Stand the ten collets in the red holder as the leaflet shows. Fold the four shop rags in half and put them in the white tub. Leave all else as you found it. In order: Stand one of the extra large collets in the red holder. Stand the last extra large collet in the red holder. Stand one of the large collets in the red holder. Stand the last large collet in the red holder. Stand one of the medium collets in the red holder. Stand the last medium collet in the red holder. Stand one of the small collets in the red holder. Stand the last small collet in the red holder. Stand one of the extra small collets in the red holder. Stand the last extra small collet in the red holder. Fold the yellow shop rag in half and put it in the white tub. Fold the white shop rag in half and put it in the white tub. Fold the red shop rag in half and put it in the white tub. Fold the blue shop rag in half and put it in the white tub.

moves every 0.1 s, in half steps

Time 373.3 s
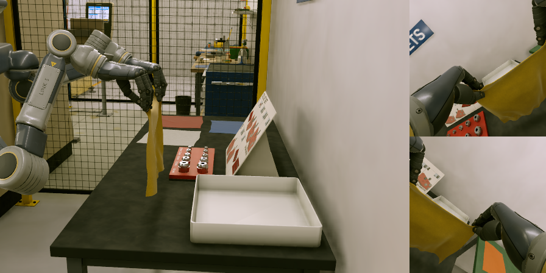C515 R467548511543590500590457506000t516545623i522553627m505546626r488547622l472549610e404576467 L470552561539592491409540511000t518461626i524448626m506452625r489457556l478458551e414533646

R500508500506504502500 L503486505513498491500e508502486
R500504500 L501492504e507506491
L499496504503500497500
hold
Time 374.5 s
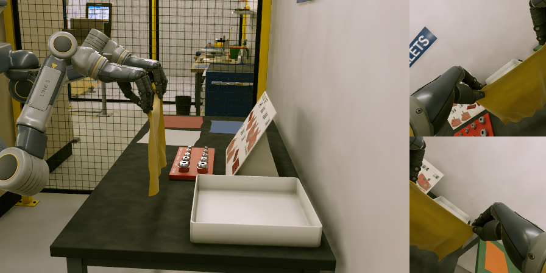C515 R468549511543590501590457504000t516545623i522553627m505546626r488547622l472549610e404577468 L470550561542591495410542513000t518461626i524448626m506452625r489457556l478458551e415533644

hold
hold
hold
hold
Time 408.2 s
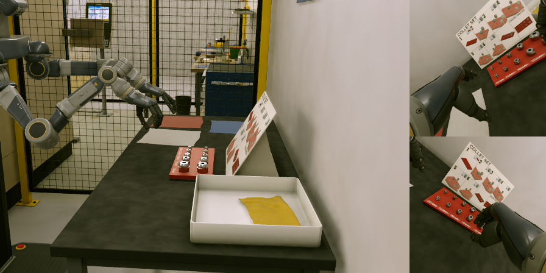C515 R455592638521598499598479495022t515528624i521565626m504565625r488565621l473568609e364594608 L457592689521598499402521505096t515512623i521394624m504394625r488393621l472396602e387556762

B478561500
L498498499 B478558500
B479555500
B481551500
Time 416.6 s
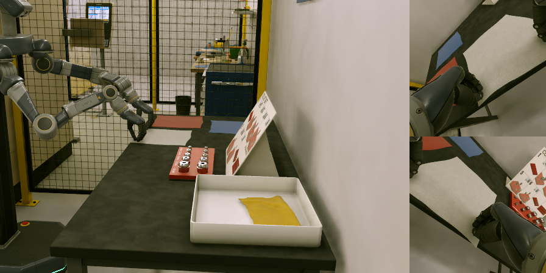C515 R429629717501600500600499502002t515539624i521557626m504556625r488556621l473558609e341607676 L431629769501600500401501512003t515461624i521442626m504444625r488444622l472442609e359576837

Rt500497501i500501500
R496502501
Li500503499
Ri500499500
R498500499i500499500 L498500499i500504498
R506492500t500498501i500498500 L511492499
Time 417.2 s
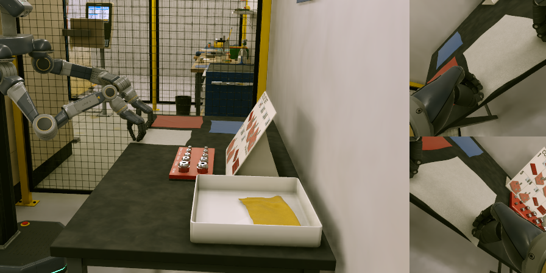C515 R428629717501600500600499502004t515538624i521558626m504557626r488557621l473559609e341608676 L431629769501600500401500512005t515462624i521442626m504444625r488443622l472441609e359576837

R517484498 L525484499i500504499
R525484499 L536484497i500500501
R529494500t500501500 L538494496e515488475
R527506499 L536508497e513494475
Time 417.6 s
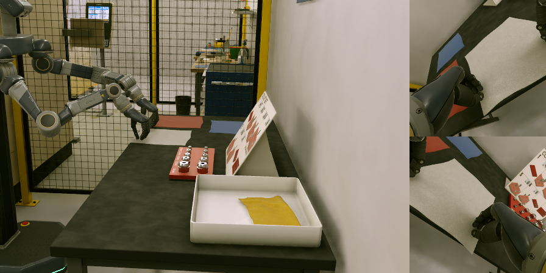C515 R434627717500600500600500502005t515536625i521556626m504557625r488557621l473559609e345604677 L438627768500600500401500512003t515462624i521444626m504444625r488443622l472441609e362574833

R519516497 L530516498
R509512498 L515512500
L502502501i500499500
R494502500t500501499i500501500 L494502500
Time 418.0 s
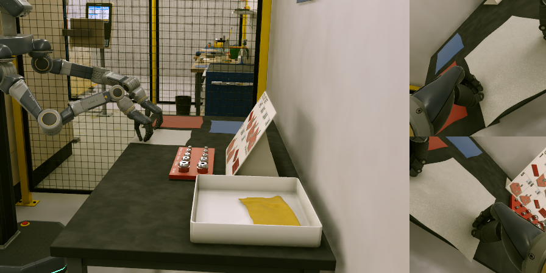C515 R436629717500600500600500502005t515536625i521556626m504556625r488557621l473559609e346603678 L442629768500600500401500512003t515463624i521445625m504444625r488443622l472441609e363574830

R490502499 L487502501
R484502500 L477502502i500498500
R479502500 L468502502
R475502501i500497499 L465502501
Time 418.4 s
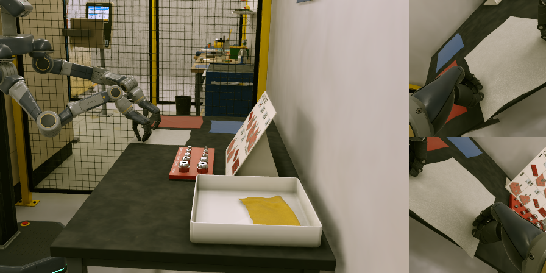C515 R434629717501600500600499502005t515538624i521559626m504557625r488557621l473559609e344605677 L439628768501600500401501511006t515462624i521440626m504444625r488443622l472441609e361575833

R475502501 L465502501i500504499
R477502500i500496499e492506492 L468502502i500504499
R479502500i499496499 L473502501i500505499e495498511
R483502502 L477502502
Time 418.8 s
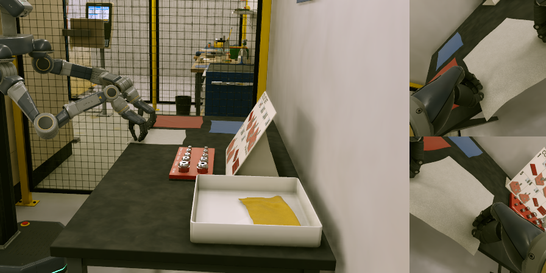C515 R430629717501600500600499502005t515537624i521558626m504557625r488557621l473559609e342607676 L433629769501600500401501511005t515462624i521441626m504444625r488443622l472441609e360576836

R487502501 L481502501i500505498
Ri500496499 Li500504499
R494502498i500496498
Lt499502501i500499501
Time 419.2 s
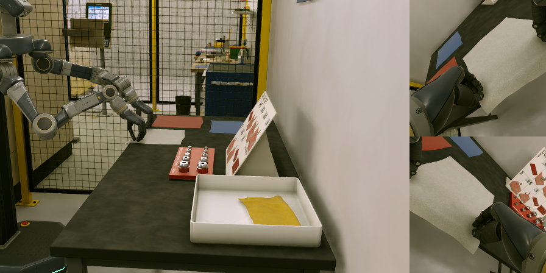C515 R429629717501600500600499502004t515538624i521556625m504557625r488557621l473559609e341607676 L431629769501600500401501512002t515461624i521446625m504444625r488443622l472441609e359576837

hold
Ri500502501 Li500498500
Rm499499499 Lt499503501i500498500
R498500499t500495500i500507501m499503499r500504500l499504500 Lt499507501i500494500m500497500r500497500l500497500
R498492499t500486500i500514500m499513499r500512500l499512500 L498492501t499517501i500487501m500487501r500489500l499489500
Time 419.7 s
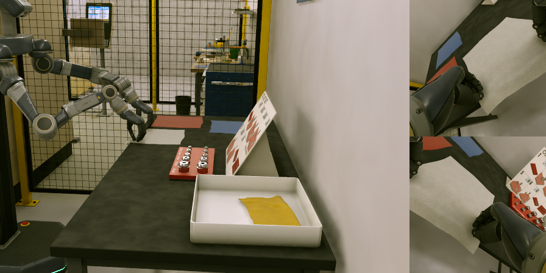C515 R428629717500600500600500502004t515538624i521556625m504557625r488558621l473560609e341607676 L431629769500600500401500512003t515461624i521444625m504443625r488442622l472441609e359576837

R498484499t500474500i500521500m500522500r500518500l499518501 L498484501t499529500i500480501m501479500r500482500l499484500
R494482498t500473500i500524500m501523501r500522500l500518501 L496482501t500532498i500477500m500479500r500479500l499479501
R491488495t500483500m501516501l500514500 L490488499t501517499i500483500m500484500l501485500
R485490494501500488500t500493500r500510500l501507499 L484490500499500489500t500505500m500491500r500489500l502492499
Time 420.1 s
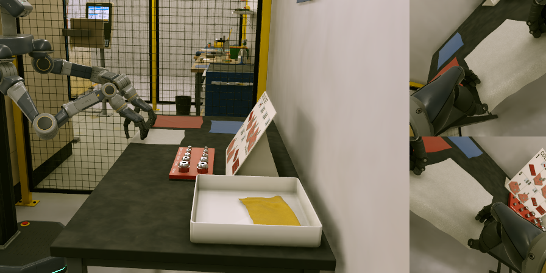C515 R428626717500600500600500502057t515510624i521582625m504582625r488581621l472581610e342607675 L430626769500600500401500512059t515493624i521419626m504420625r488421622l471418610e359575838

R479490492501500475500m500502500l500506499 L479488500496500476500l501495499
R475490493500500471500 L475490499496500470500
R474490495500498471500 L475490499496500470500l500497500e474520526
R476494496502498469500l500501500 L475494501496502470500
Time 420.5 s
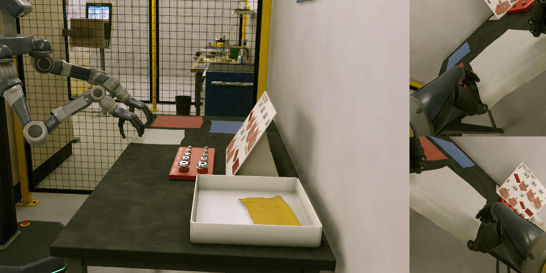C515 R424624715521598500598479502061t515509624i521584625m504584625r488585622l472587609e330615674 L426624769521598497403521511061t514492625i521416626m504416625r487415622l472413609e353579844

R476496496502500469500 L475496501498502470500
R474498497500500471500 L473498499498500470500
R474498497500500471500 L473498501496500470500
R473500499502500469500 L475500501496500470500e461544512
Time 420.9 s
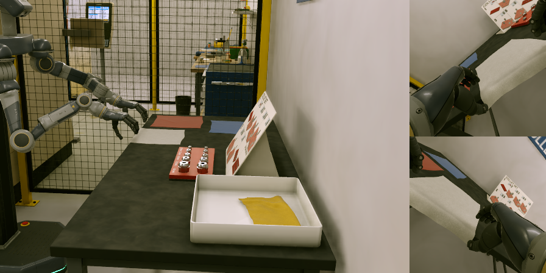C515 R420623714542591501591458502061t515509624i521584625m504584625r488585622l472587609e314624677 L421623769542590495410543511061t514492625i521416626m504416625r487415622l472413609e345588848

R473500499502500469500 L475502501496500470500e460542510
R473502499500500471500 L475502501496500470500
R473504501500500471500 L475502501496500470500
R473504501502498469500 L475504501498500470500
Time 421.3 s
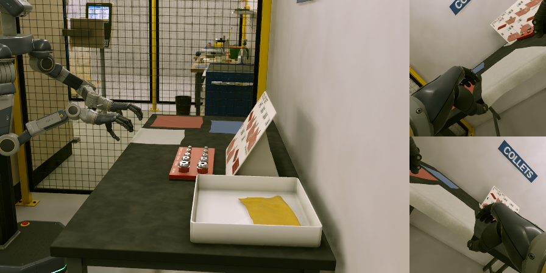C515 R415623714562579502579438502061t515509624i521584625m504584625r488585622l472587609e295630688 L417623769562578492422562509061t514491625i521416626m504416625r487415622l472413609e335598850

R475504501500498469500 L475506501498500470500
R475506501500500469500 L477508502496500470500
R477510502502500469500 L479510500496500470500e465526499
R478512498502500469500 L479512500496502470500
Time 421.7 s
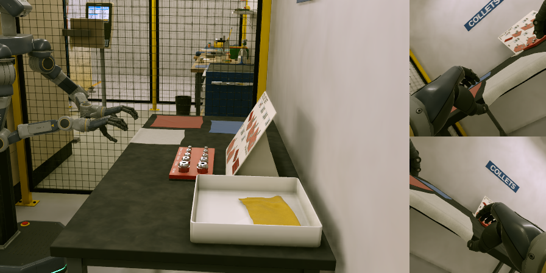C515 R411624715576564503564424502061t515509624i521584625m504584625r488585622l472587609e279630703 L413624770576564490436576507061t514491625i521416626m504416625r487415622l472413609e326606849

R480516499500500469500 L481514501496502470500
R482518499500500469500 L483518502498500470500
R485520500502500469500e489494524 L486520498498500470500
R490522499502498469500e504500507 L492522498496500470500
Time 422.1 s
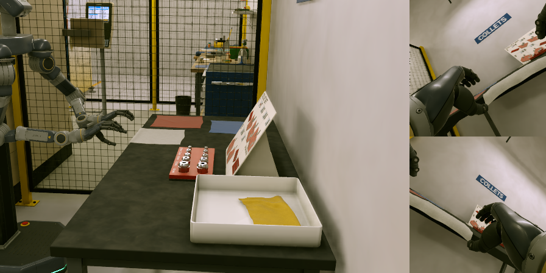C515 R407627715590543503543410501061t515509624i521584625m504584625r488585622l472587609e273627712 L409628770590543488458590505061t514491625i521416626m504416625r487415622l472413609e323609847

R494522498500498469500e515504498 L497522497496500470500
R502518499500500469500 L504518499496500470500
R511514499502500471500 L513514499498500470500
R518508497501500482500 L517508498499500481500
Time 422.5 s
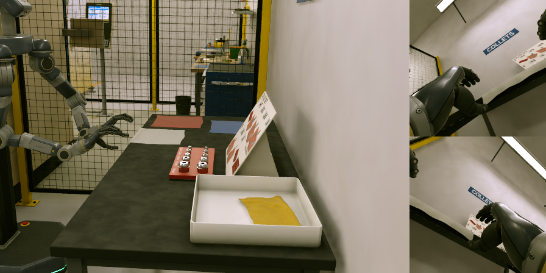C515 R408631715598521504521402501061t515509624i521584625m504584625r488585622l472587609e278629709 L411631770597521487480598503061t514491625i521416626m504416625r487415622l472413609e326613840

R518504497 L517504498
R517500498501500498500 L517500498
R517500498 L519498499500500500500
R517502498 L519498499
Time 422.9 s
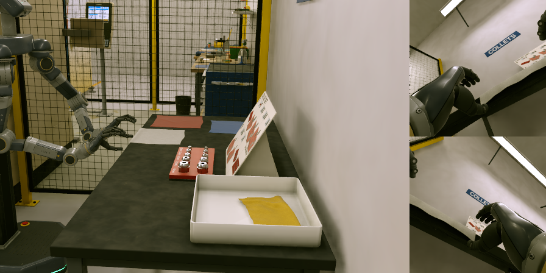C515 R412631715598517504517402501061t515509624i521584625m504584625r488585622l472587609e284631699 L415631769598518487482598502061t514491625i521416626m504416625r487415622l472413609e328613838

R519500499 L519500499
R517500498 L517500498
R515498498 L515498500
R511498499 L511498499
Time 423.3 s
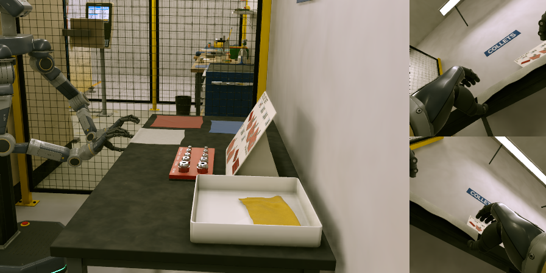C515 R417632714598518504518402501061t515509624i521584625m504584625r488585622l472587609e292630686 L419632769597518487482598503061t514491625i521416626m504416625r487415622l472413609e330613836

R508496500 L506498500
hold
L500498500
hold
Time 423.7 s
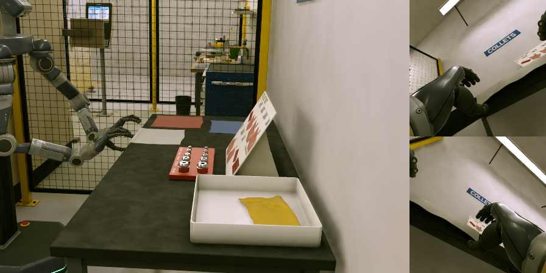C515 R418632714598518504518402501061t515509624i521584625m504584625r488585622l472587609e293630685 L421632769598518487482598503061t514491625i521416626m504416625r487415622l472413609e331613836

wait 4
L499500498
hold
hold
hold
R500500500 L498500499
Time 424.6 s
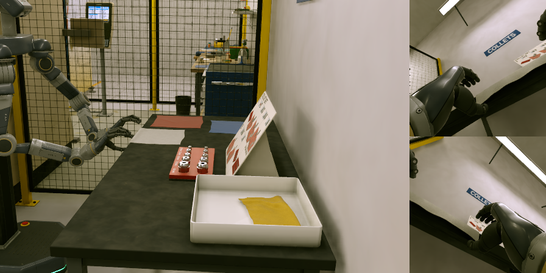C515 R418632714598518504518402501061t515509624i521584625m504584625r488585622l472587609e293630685 L421632769598518487482598503061t514491625i521416626m504416625r487415622l472413609e331613836

R500502500 L500502500
R502502499 L502504501
R506502500 L504506499
R506500500 L506504500
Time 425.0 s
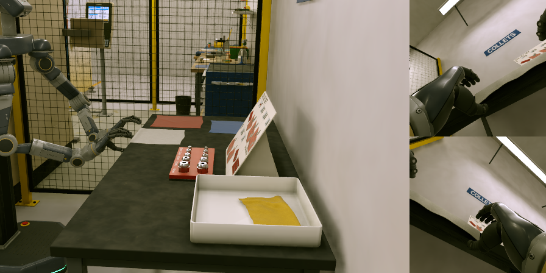C515 R419632714598518504518402501061t515509624i521584625m504584625r488585622l472587609e295630684 L422633769598518487482598502061t514491625i521416626m504416625r487415622l472413609e332613835

R506500500 L506500500
L504498499
R502498501 L504500499
hold
